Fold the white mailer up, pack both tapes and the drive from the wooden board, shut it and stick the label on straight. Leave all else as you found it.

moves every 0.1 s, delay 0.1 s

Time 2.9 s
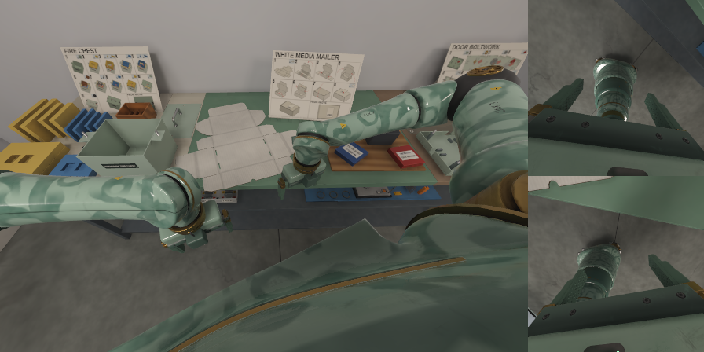C555 R529624322500600500591500541110e597544322 L465613281500600501591500542110e396545265 E475555

hold
R500503500 L500503500e503492504
R500510500e501515500 L500510500e505484509
R500518500e502526500 L500517500e507484512
R501521500e503529500 L500520500e508488512
R500518500e503526500 L500518500e510489510
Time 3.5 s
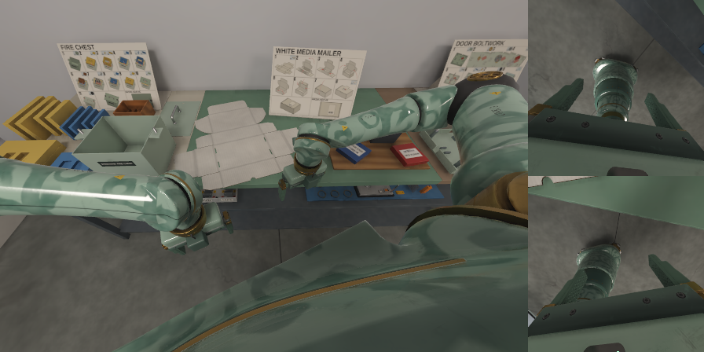C555 R529624321500600500591500541110e598544321 L466614280500600501591500542110e399535267 E475555

R500512499e502519500 L500512499e511485508
R500504499e502510499 Le510483505
L500500499
hold
hold
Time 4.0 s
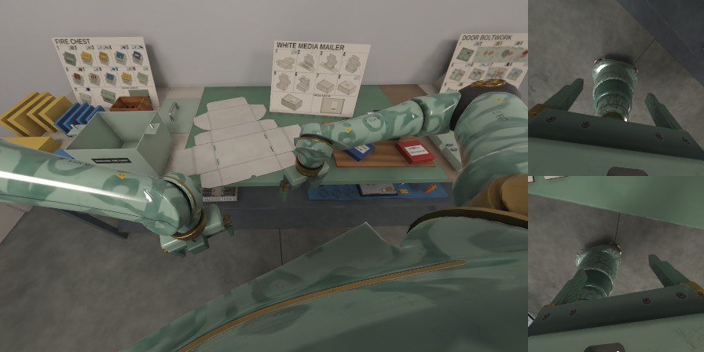C555 R530624320500600500591500541110e599548320 L466613278500600501591500542110e404523269 E475555

hold
B501500499
B503497494
B507493486
B513489477
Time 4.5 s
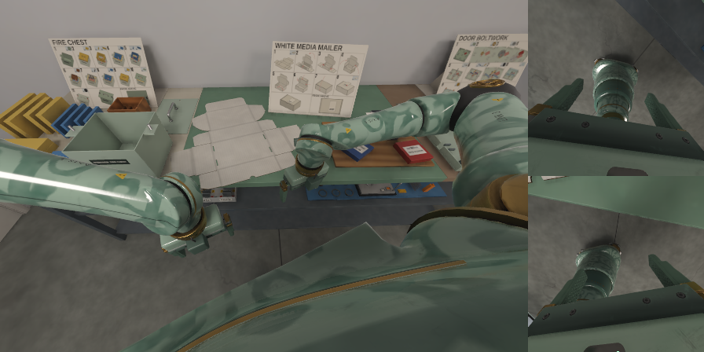C555 R530624320500600500591500541110e599548320 L467613278500600501591500542110e404524269 E475555

B517485469
B520481462
B523478457
B525476453
B526476451
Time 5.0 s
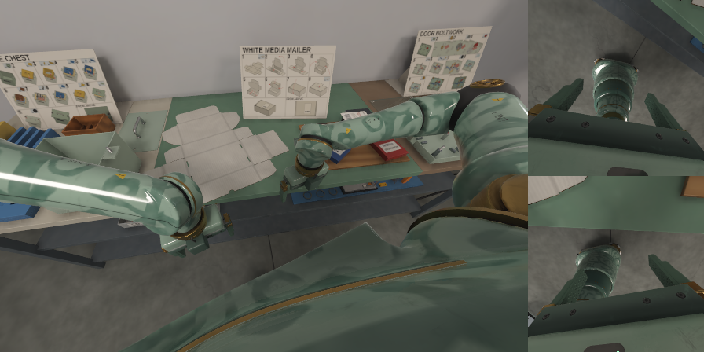C555 R530624320500600500591500541110e597548320 L467613278500600501591500542110e403524266 E475555

B526475450
B525476451
B524478455
B522480460
B518483466
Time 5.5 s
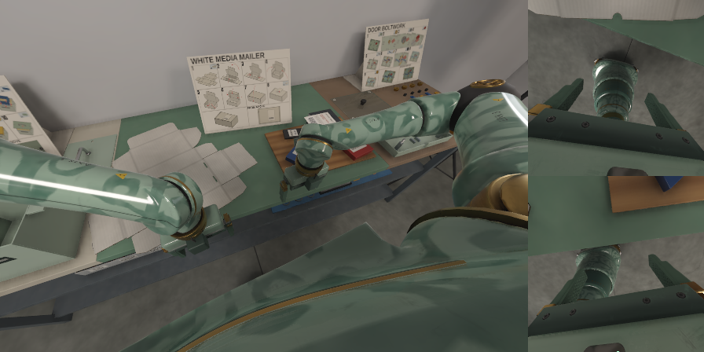C555 R530624320500600500591500541110e597548319 L466613278500600501591500542110e402524266 E475555

B514487474
B510491482
B505495491
hold
hold
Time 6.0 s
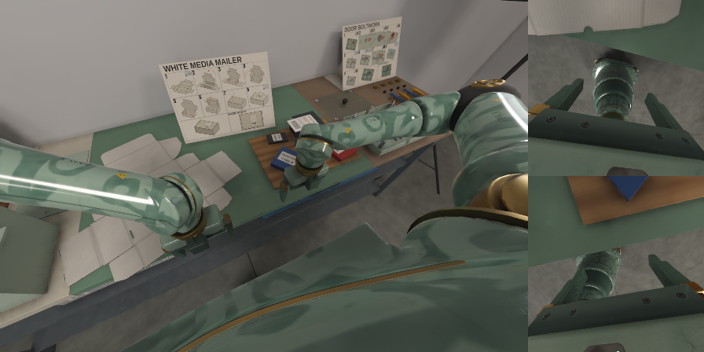C555 R530624320500600500591500541110e599548319 L466613278500600501591500542110e404524269 E475555

hold
hold
hold
E512497
E538491
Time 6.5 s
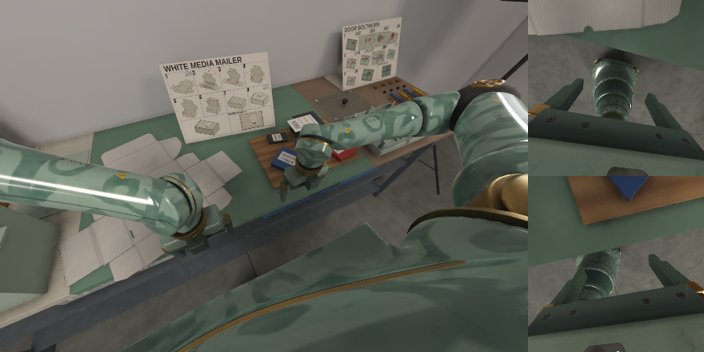C555 R530624320500600500591500541110e599548319 L467613278500600501591500542110e404524269 E476555

E572483
E601477
E615474
E609475
E585481
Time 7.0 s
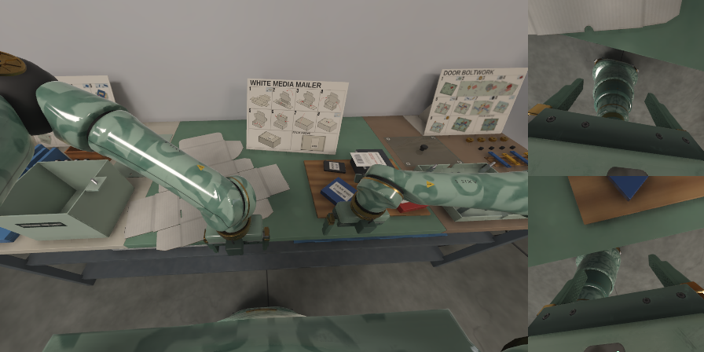C549 R566626298500600500600500498110e628550268 L491615287500600501600500499110e430526306 E501549

E551488
hold
hold
hold
hold
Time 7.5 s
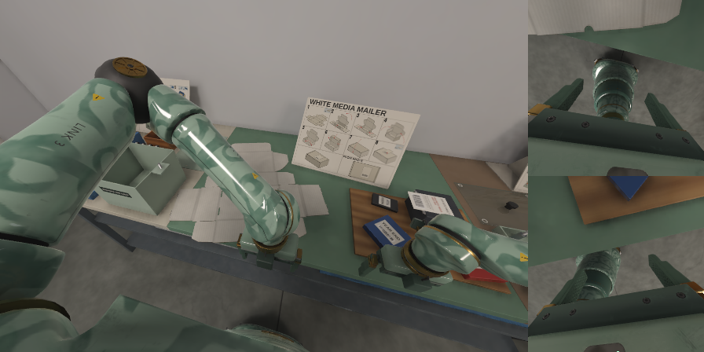C546 R580627280500600500597500475110e634551236 L505617287500600501597500476110e450527320 E514546

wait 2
L487501507502512501497
L475503515503524503493
L471504518503528503500
L471504517504528503497
L471503518504527503500
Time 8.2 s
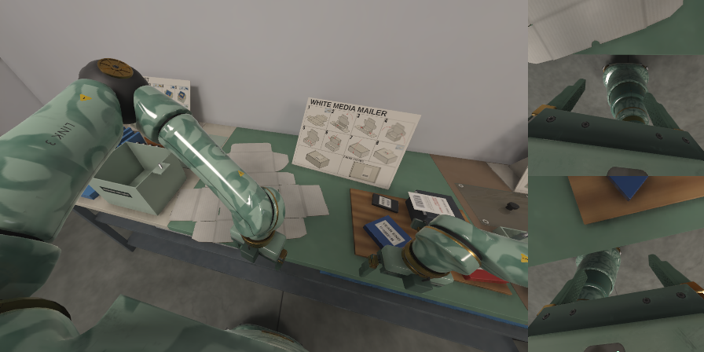C546 R580627280500600500597500475110e634551236 L496618293498600504586504449103e442528320 E514546

L471503518504527503497
L472503518504528504500
L473504519504528504496
L473504520504528503500e464508491
L476504520504528503497e461517489
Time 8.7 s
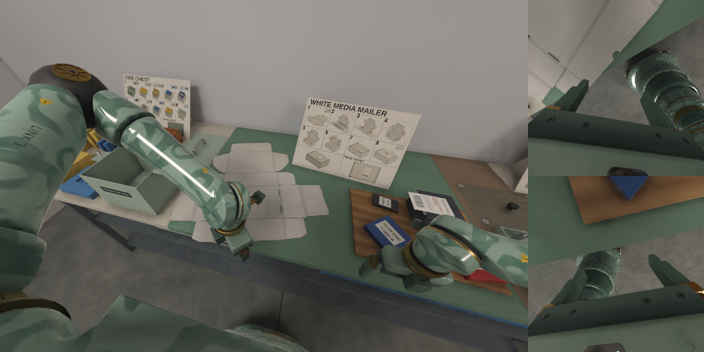C546 R580627280500600500597500475110e634551236 L481620303497599513548513413093e425529318 E514546

L487504520504528503500e474516492
L498503518504526503500
L503501511503516502500
L502500504501505501500
L500500500
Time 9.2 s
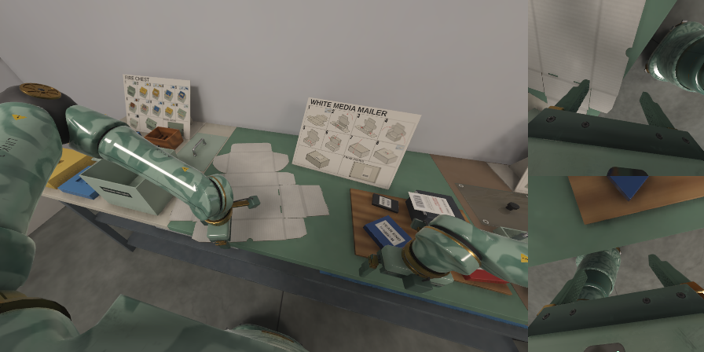C546 R580627280500600500597500475110e634551236 L475622312499598521504521402090e413534315 E514546

hold
hold
R499500500
R496500500500501502500
R491500501499502504500
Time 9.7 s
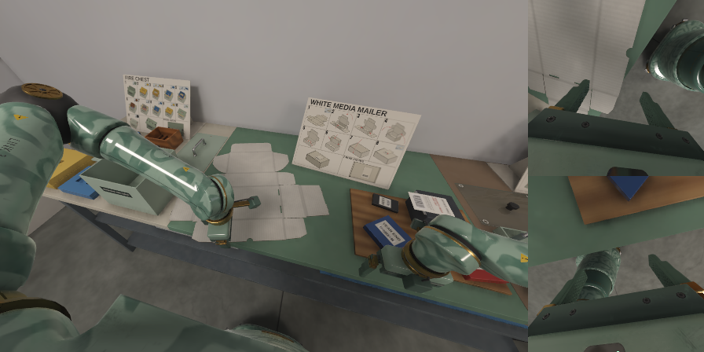C546 R580627280500600500597500475110e634551236 L475622313499598521504521402090e413534315 E514546

R486500503499504506500e498502505
R481500504499505509500e498500506
R477500505499506511500e497501507
R472499506498508513500e496502509
R467497507497510515500e496502510
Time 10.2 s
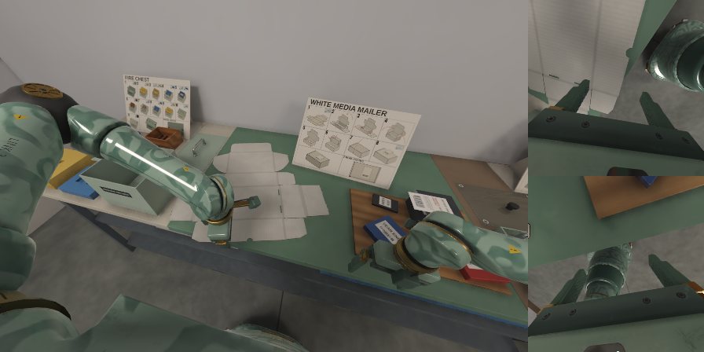C546 R571627282487599499594512467110e633552239 L475622312499598521504521402090e413534315 E514546

R463495509496511517500e495503511
R459492512495514519500e494504512
R455488515494517521500e493505513
R453483518493519523500e493505513
R452479522491521524500e493504514
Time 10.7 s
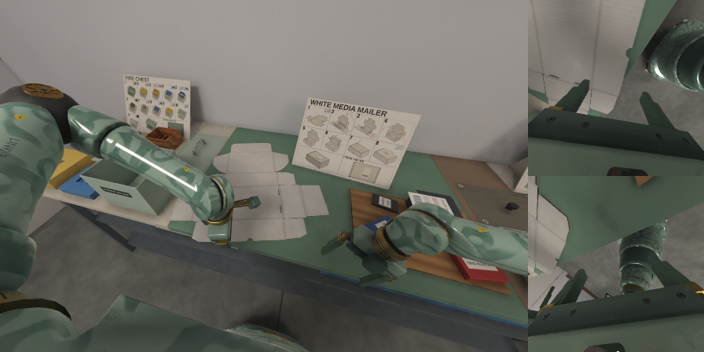C546 R550624288455589498575536444110e630554246 L475622313499598521504521402090e413534315 E514546

R452475527489524526500e490506516
R454471533487526527500e489506516
R457468539485529528500e488507516
R462466545483531529500e487507516
R468465551481533529500e486507517
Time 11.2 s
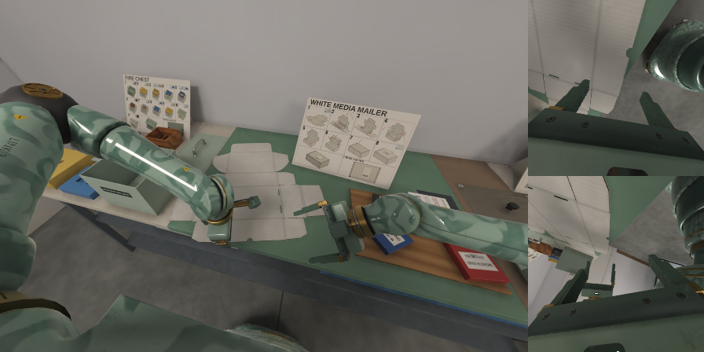C546 R525610304421560511520543412110e624557255 L475622313499598521504521402090e413534315 E514546

R476467556479535529500e485508517
R485471560477536530500e484509516
R495477563476538530500
R505485564475539529500
R513495561474539528500
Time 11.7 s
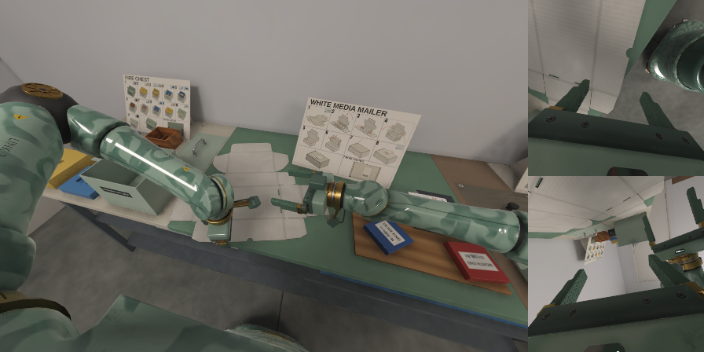C546 R514594336417526550447495415110e615560265 L475622312499598521504521402090e413534315 E514546

R519505556473540527500
R524514549473541525500
R528523539473541523500
R529531528473541522500e476508514
R527536517472540521500e475504515
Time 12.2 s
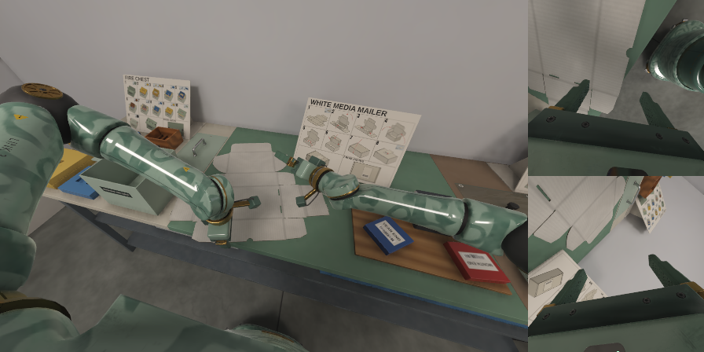C546 R525599364458529586427433486110e604564273 L475622312499598521504521402090e413534315 E514546

R522536507473540521500e474503514
R515534499473540524500e473502514
R505529493474541528500e471500514
R496523489477540529500e471498513
R489518486480539528500e472497512
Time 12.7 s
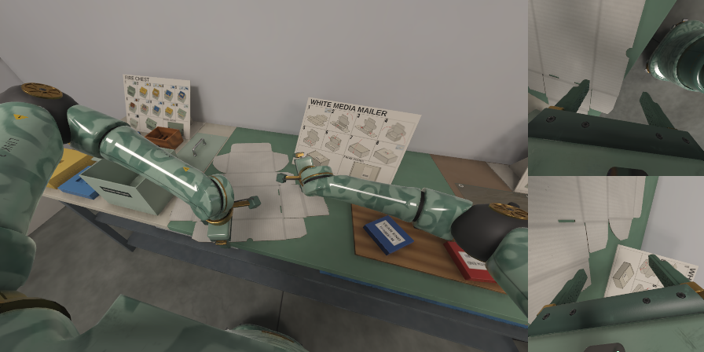C546 R535617367501563577483424563110e590565281 L475622312499598521504521402090e413534315 E514546

R485514483482538526500e473496511
R483511481482536523500e475496509
R481508479483534520500e476496507
R479506478484532517500e477496506
R479504478485530514500e478496505
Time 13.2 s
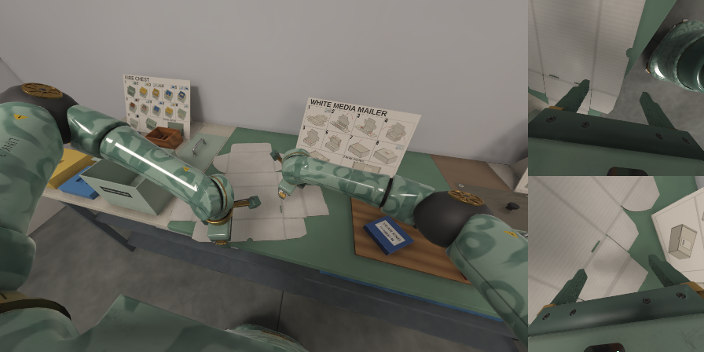C546 R527625358509588547562459566110e576564286 L475622312499598521504521402090e413534315 E514546

R479502477485528512500e480496505
R479500478486525510500e482496504
R480499479487523508500
R482497481489520506500
R484497483490517505500
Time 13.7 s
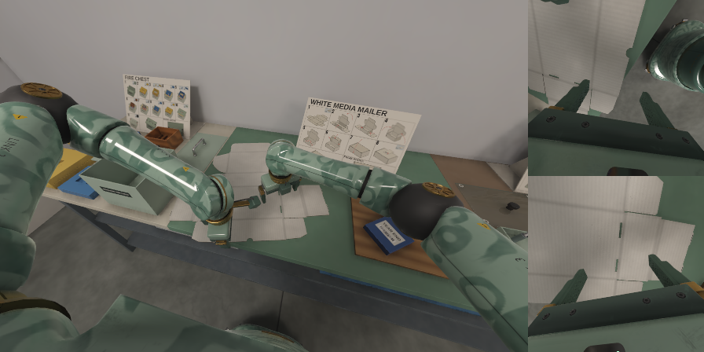C546 R515626346505598518594490532110e566562288 L475621312499598521504521402090e413534315 E514546

R486497486491514504500
R489497488493511503500
R491497490494509502500
R494497493496506501500
R496498496498503501500
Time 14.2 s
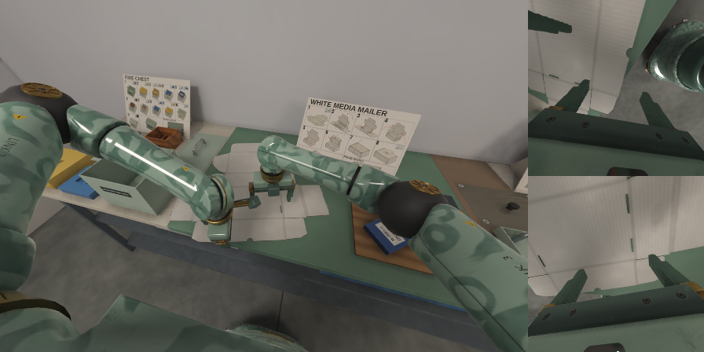C546 R508624338501600502600499507110e560561288 L475621312499598521504521402090e413534315 E514546

R498499498499501500500
hold
hold
R500500499500500500495 L498514501507500500500
R501500499500500500490 L497529503514500501500e506535503
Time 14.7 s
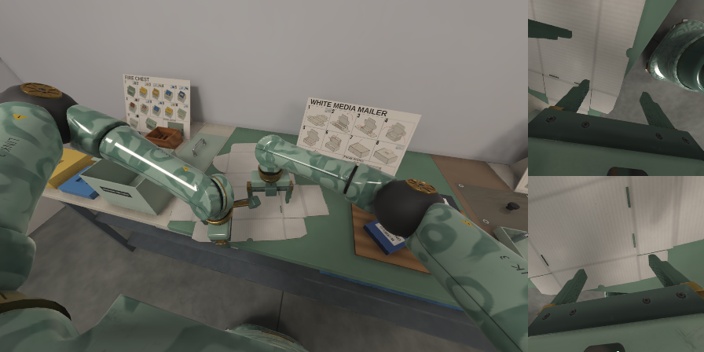C546 R507624338500600500600500504110e559560288 L475621312499598521504521402090e413534315 E514546

L498534503517500501500e506548501
R500500500500500500495 L498533502517500500500e504551496
L498534501516500500500e500554490
R500500500500499500495 L498534501513500500500e501547488
L498525500508501500500
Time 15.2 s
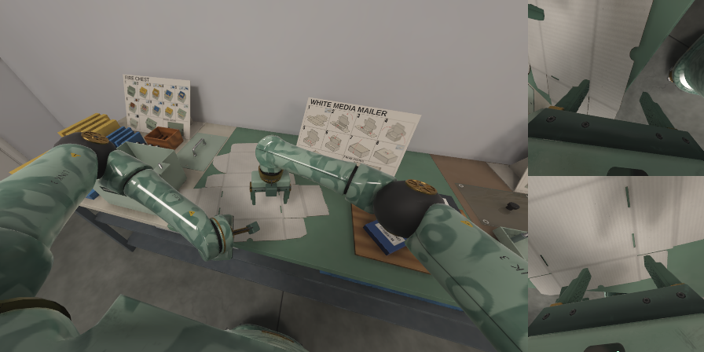C546 R507624338500600500600500504095e559561288 L474639314497588547504547412090e416558314 E514546

R500500500500500500495 L499514500
L500510499
R500500499500500500495 L500509499
R501500499 L500505499
R501501500500500500495 L500503498
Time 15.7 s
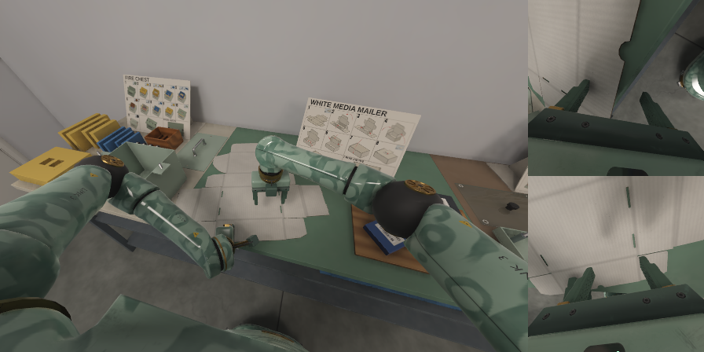C546 R507625338500600500600500505080e559561288 L473648315498585553503553415090e417567312 E514546

L500502493
R500500500500499500495 L499502487499499500500e498509496
L499502484e497511495
R500499499500500500495 L499502483e499509496
R500500500 L499502483498499500500e501507497
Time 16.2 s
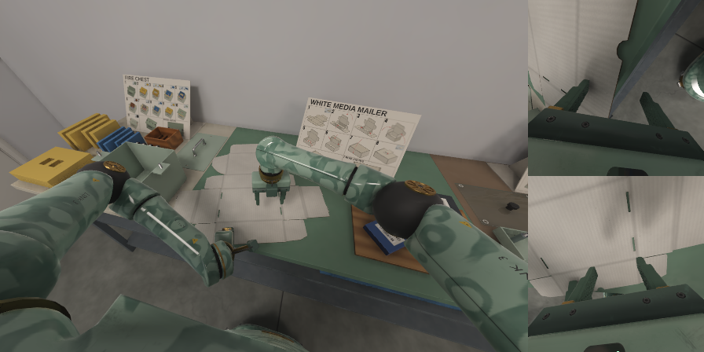C546 R507625338500600500600500506070e559561288 L473648311497584554504554416091e417570310 E514546

R500500500500500500495 L499502483e502507497
L499502483e502508497
R500500500500500500495 L499502484e502507498
R501500500 L499501489498499500500
R501500500500500500495 L499499496
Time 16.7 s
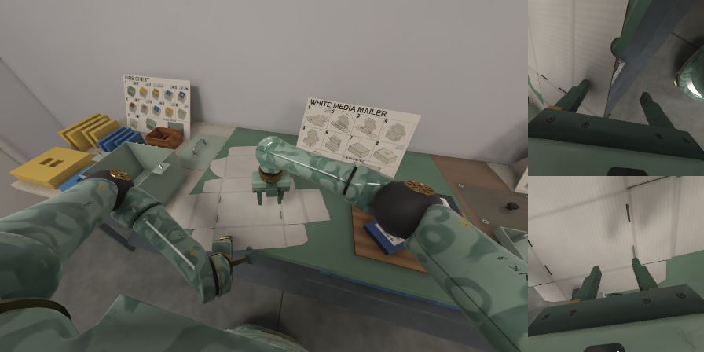C546 R507625338500600500600500505055e559561288 L473648304497584554505554416091e418574308 E514546

L498487510
L498474523
L499479518
L500492506
R500500499
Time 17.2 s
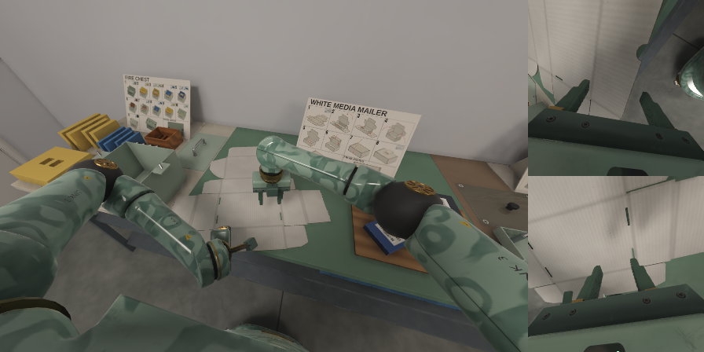C546 R507625338500600500600500505050e559561288 L472641309497585553505553415090e414567310 E514546

hold
R500503500 L501500499500500500492
R500519500 L502502496501500500500
R500535501 L502504493502500500485
R500537501 L502507497
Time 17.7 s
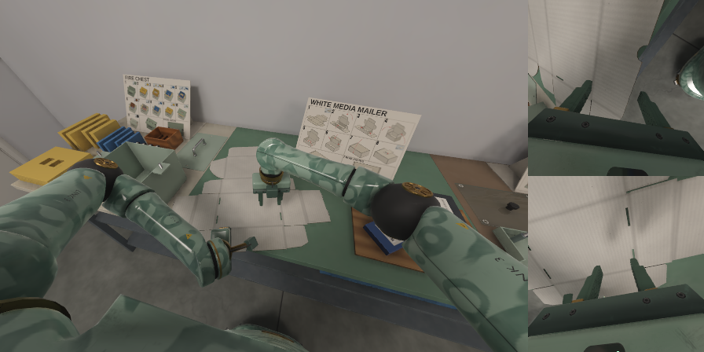C546 R507629338500600499600500505050e558563288 L473641309497585553505553416082e415568310 E514546

R500531500 L501508503501500500492
R500523500501500501500 L500507508502500500500
R500517500 L500504510
R500508500 L500500510
R500508500 L499495509500500500488e499491504
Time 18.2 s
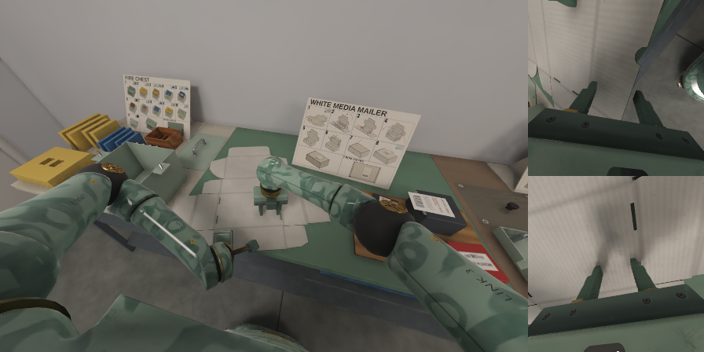C546 R507643339500600500600500505050e553570285 L473645311497583556505556417065e416570310 E514546

L499486506
L500478503500500500488
L500476504
L500477507499500500490
L500480508492500500500
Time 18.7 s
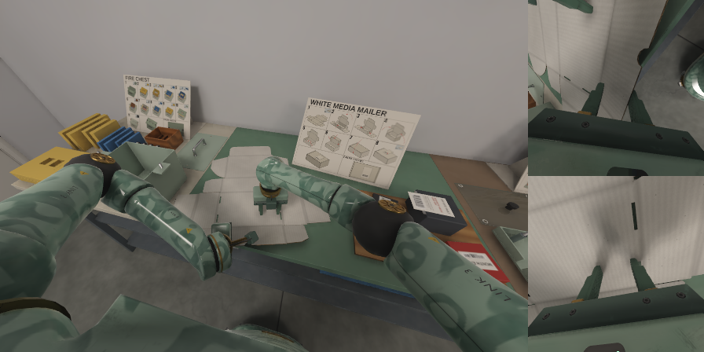C546 R507643339500600500600500505050e552570285 L473637313496583555505555417042e414564312 E514546

R500500501500500500500 L500508498500500500500
hold
hold
hold
hold
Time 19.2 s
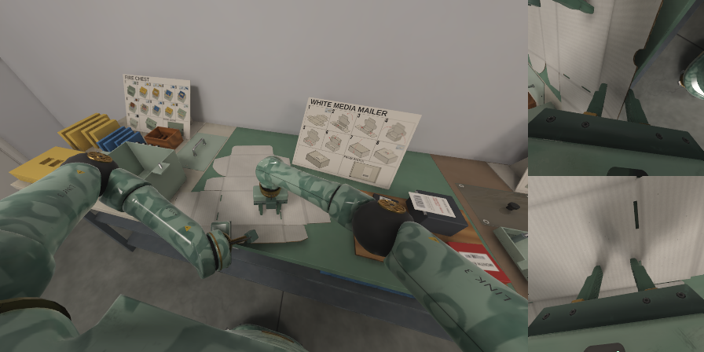C546 R507643339501600500600499505050e552570285 L472637313496584554505555416032e413564311 E514546

R500503499 L500495504502502500500
R500505499 L499490507501503500500
R500506499 L498487510494502500500
L498486513486501500492
L499487514481500499500
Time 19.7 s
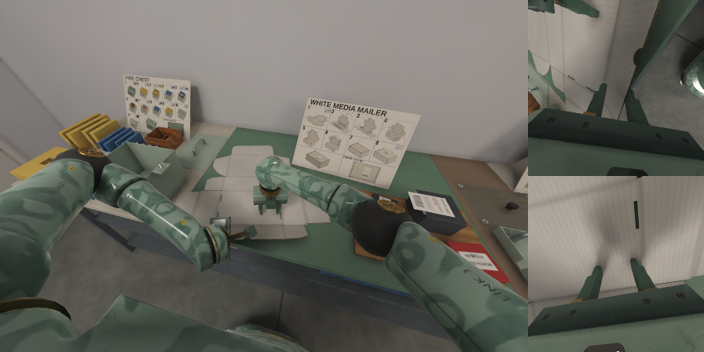C546 R507643339501600500600499505050e552570285 L472633315498585552502552415033e411560312 E514546

L500489514479500499500
L500491515478500499500
L500492518478500499500
L500493521479499499500
L500496521479499499500
